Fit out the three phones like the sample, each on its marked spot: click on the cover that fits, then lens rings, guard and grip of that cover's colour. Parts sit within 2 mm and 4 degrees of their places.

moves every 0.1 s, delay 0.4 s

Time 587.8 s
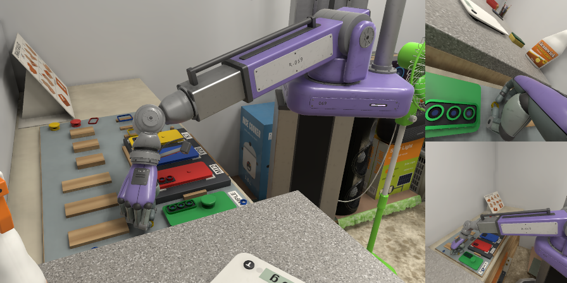C527 R467629399500600500490500400000t518535604i519559604m506536587r491531578l482532570e487572439

R500482503m500498496r500499496l501500496
R498472507t500503498m500499496r500499496l501500496
R495470520500501500500m500499496r500499496l501500496
R491476536500503500500m501499496r500499496
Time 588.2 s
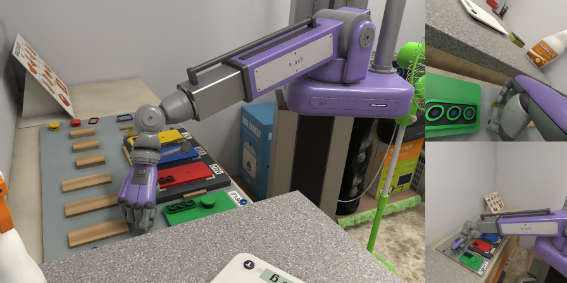C527 R467628399500600500490500401000t518535604i519559604m506535583r491530575l482531566e487572439

R487487550500505500500m500499496r500499496
R485494556500505500500
R485498557501505500500m500500497r500500497
R485500557501504500500
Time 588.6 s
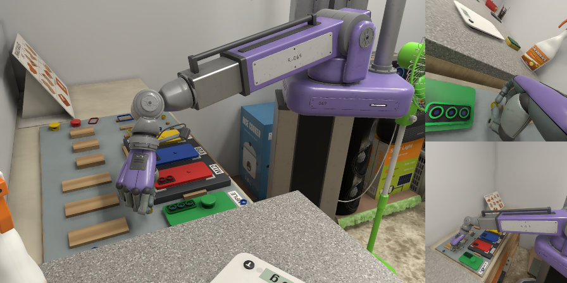C527 R466619402500600500490500401000t518535604i519559604m506533578r492529571l483531561e487564442

R485500557501504500500
R485500557501505500500
R485500557501505500500
R485500557501505500500
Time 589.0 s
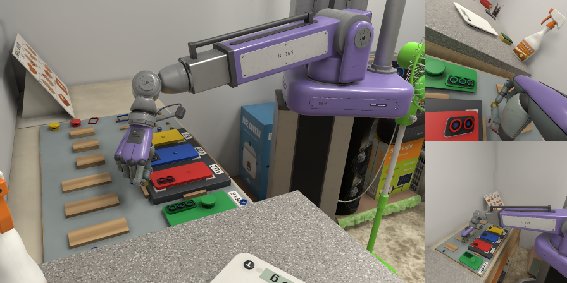C527 R461616423500600499483499401000t518535604i519559604m507532574r492528568l483531559e485561460

R485500557501505500500
R485500556501505500500
R485500556501504500500
R485500556501504500500
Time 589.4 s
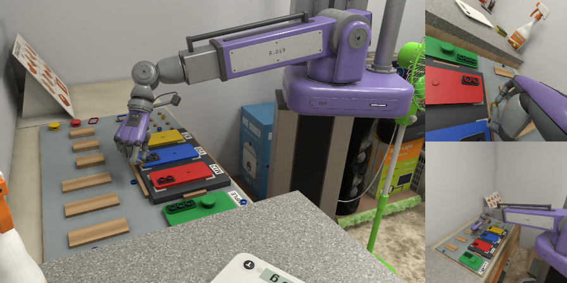C527 R455616446500600500477500403000t518535604i519559604m507532573r492528567l483531559e482561479

R486499554501504500500
R487499548500504500500
R490502535500503500500
R495508519501502500500
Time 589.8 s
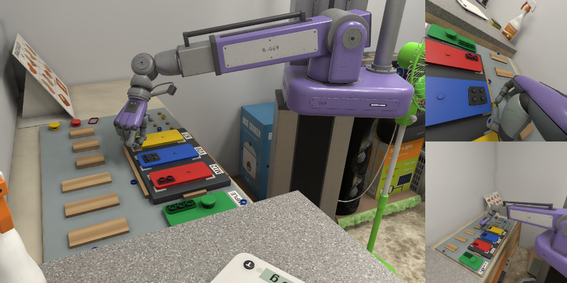C527 R449616468500600500471500404000t518535604i519559604m507532573r492528567l483531559e478561497

R499509506
R500505501
hold
hold
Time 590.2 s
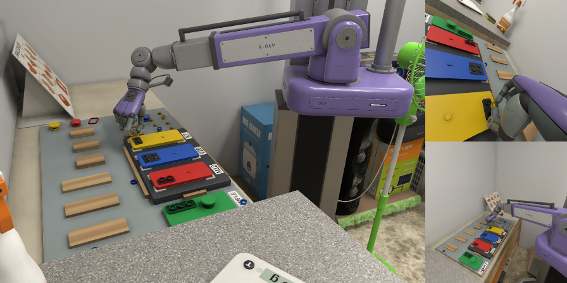C527 R443616488500600499466499406000t518535604i519559604m507532573r492528567l483531559e474562513

hold
hold
hold
R501499498
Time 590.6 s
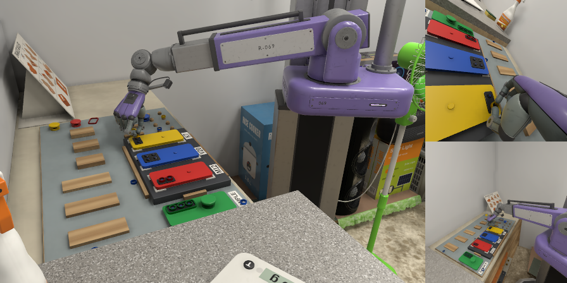C527 R443619490500600500465500406000t518535604i519559604m507532573r492528567l483531559e474564514

hold
hold
R501500500
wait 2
R500501499
R500503499
R500504500
R501503500
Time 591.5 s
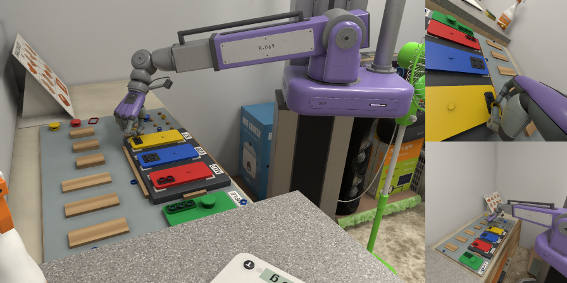C527 R443619489500600500465500406000t518535604i519559604m507532573r492528567l483531559e474564514

hold
hold
R501503499t500504497i501493496m500500499r500500497l501500500
R500504499t500505497m500500498l500500499
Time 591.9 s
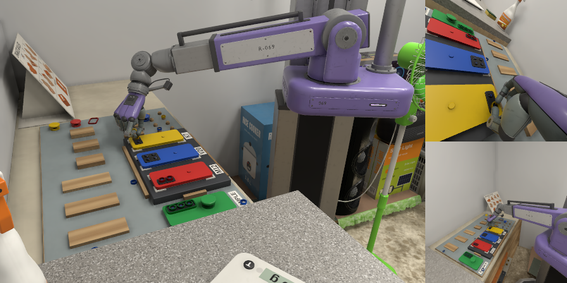C527 R443620489500600500465500406000t518535604i519559604m507532573r492528567l483531559e474565514

R500505499
R500506500r500500497l500500499
Rm500500499
hold
R500501499r500501498
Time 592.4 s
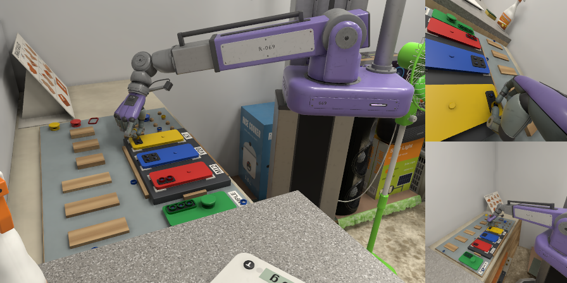C527 R443620489500600500465500406000t518536604i519560604m507532571r492528566l483531558e474565514

R500498499
R500497499
hold
hold
R501499500
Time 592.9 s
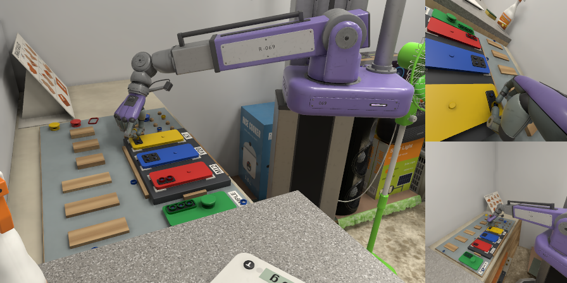C527 R443620489500600500465500406000t518536604i519560604m507532570r492529564l483531557e474565514

hold
Rt500503498i501496498
Rt500499500i500499500r500499500
R501500499i500501500r500499500
R501501499t500499500r500500499
R501498502t500499500i500502500m500500501r500501500l500500501
R502491507t500496501i499505501m500500503r499501505l500500502
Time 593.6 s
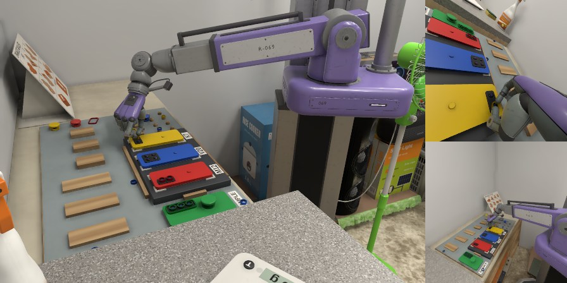C527 R443620489500600500465500406000t518536604i519559604m507532570r492529564l483531557e474565514

R505489519t500496500m500501508r499501505
R508493534m500502510r499501506l500500508
R511498548m499502508r500501508l500501507
R513501555m499502505r500501503l500500507
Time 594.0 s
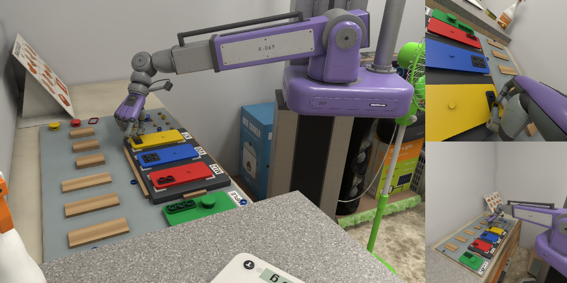C527 R443620490500600500465500406000t518534604i519560604m507532570r493529564l483531557e474565514

R513502557m500502504r500501503l500500505
R513502558m500501503r500501503l500501502
R513501559m500501503l500501502
R514501559m500501503r500500502l500501502
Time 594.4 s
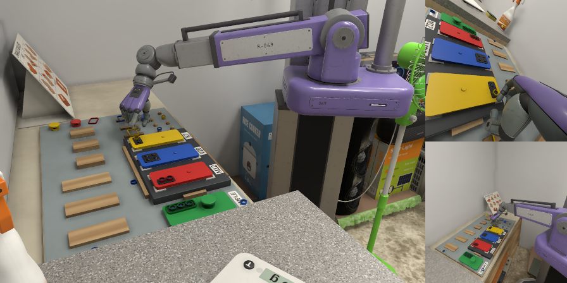C527 R446617502500600500465500406004t518530604i518565605m507534580r492530573l482531563e477563524

R513503555l500501503
R511505550
R508509537
R505514520
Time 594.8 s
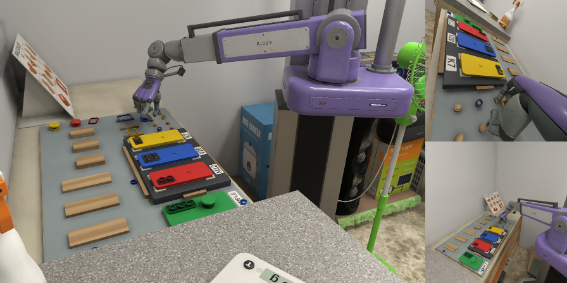C527 R451618525500600499465499406005t518530604i518565605m506535584r492531577l482532568e481563544

R502513505
R501507500
R500501499
hold
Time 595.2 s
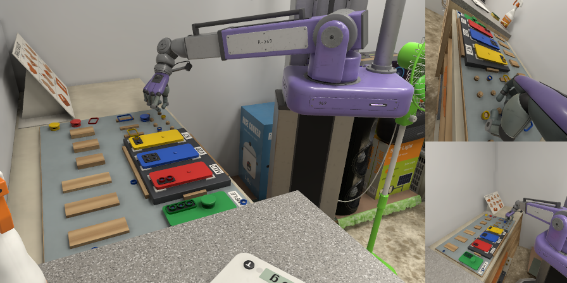C527 R455620545500600499465499406005t518530604i518565605m507536586r492531578l482532570e484565561

hold
R501503498
R502506498
R501507498
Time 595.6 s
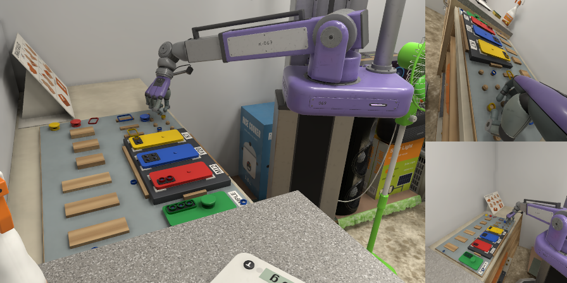C527 R456624547500600500465500406005t518530604i518565605m507536586r492531578l482532570e484568562

R501505499
hold
hold
hold
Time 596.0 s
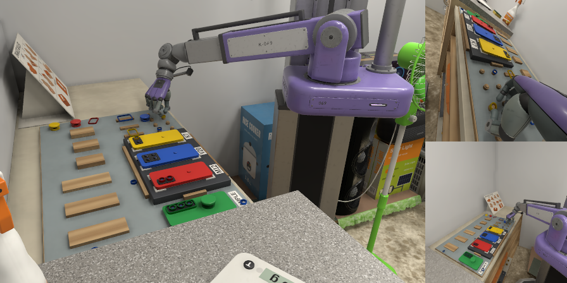C527 R456626547500600500465500406005t518530604i518565605m507536586r492531578l482532570e484569562

Rt500504500i501497499
Rt500505500i501495499
hold
Ri500496499
Ri500498500
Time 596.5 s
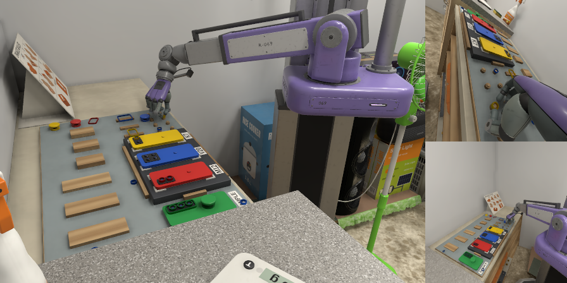C527 R456627547500600500465500406005t518531604i518565605m507536586r492531578l482532570e484571562

Rt500499499i500498499m500500499r500500499
Rt500501498i500497499m500498496r500499496l501499497
Rl501499496
R500497499t500504498i501496498m500498496r500499496
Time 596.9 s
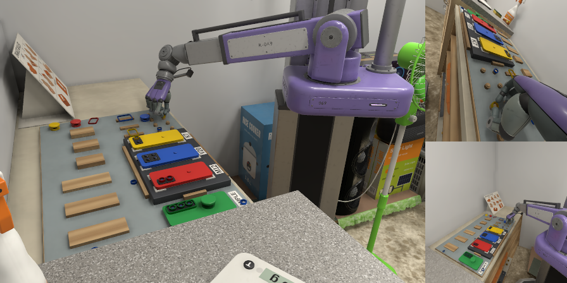C527 R456627547500600500465500406000t518535604i519560604m507536586r492531578l482532570e484570562

R500492499m500498496r500499496l501499496
R500484497i501495498m500498496r500499496l501500496
R500476493t500503498m500499496r500499496l501500496
R498475481m500499496r500499496l501500497
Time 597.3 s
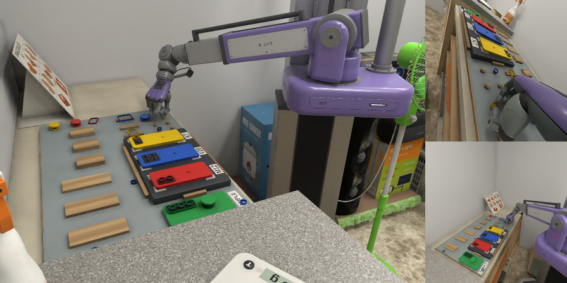C527 R456626547500600500465500406000t518535604i519559604m507534583r492530575l483531567e484570562

R495481465i501495497m500499496r500499496l501500497
R493489452
R492495447m500500497r500500497l500500499
R492498445
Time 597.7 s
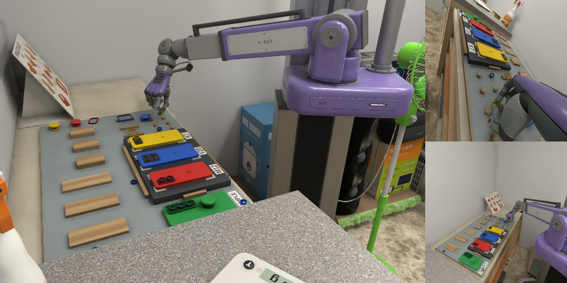C527 R456620545500600500465500406000t518535604i519559604m507533578r492529571l483531562e484566561

R492500446
R491500445
R491500445
R492499445m500501499r499501498
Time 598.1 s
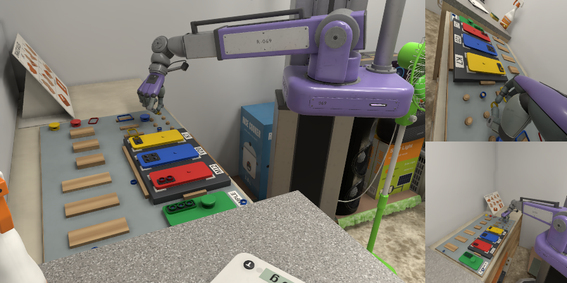C527 R452616524500600501465501406000t518535604i519559604m507532574r492528567l483531559e482561542

R492499446
R492499449
R493500455
R496503468
